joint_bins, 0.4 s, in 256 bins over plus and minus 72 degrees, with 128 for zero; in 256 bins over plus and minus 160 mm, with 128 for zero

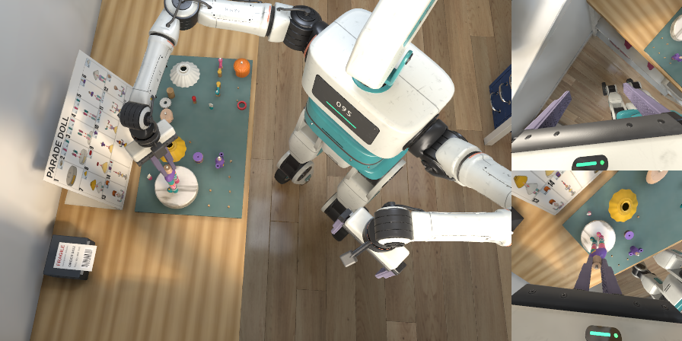R joints 105 49 -112 83 -68 74 121, 528 -274 205, 1 22 -98, -100 4 0, 20. L joints -18 133 41 113 -46 87 -136, 357 258 403, 0 0 -100, 0 -100 0, 128. Torso joints 390. Base. Camera 663 206 1436, -24 -23 -94, -73 69 2

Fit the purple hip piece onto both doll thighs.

128 128 128 128 128 128 128 66 128 128 128 128 128 128 128 255 128 128 128 128
